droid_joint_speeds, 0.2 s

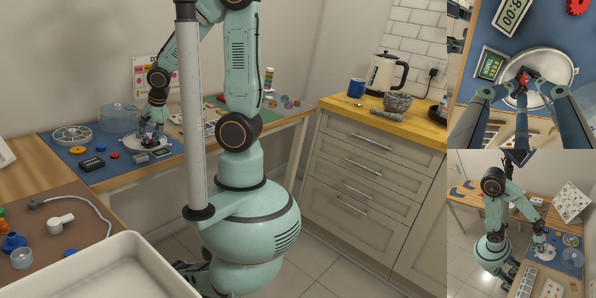R joints -25 -7 143 -26 25 46, 277 103 43, 22 -2 -97, 97 2 22, 15, tips 0 -14 149, 14 9 147, -14 9 147. Torso joints 196. Base. Camera -640 678 582, 62 -63 -47, -68 -73 10

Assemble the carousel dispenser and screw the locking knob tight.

[0.01, 0.03, 0.03, -0.05, -0.06, 0.04, 1.00, 0.000, 0.000, 0.000, 0.000, 0.000, 0.000, 0.000, 0.000, 0.000, 0.000, 0.000, 0.000, 0.00]
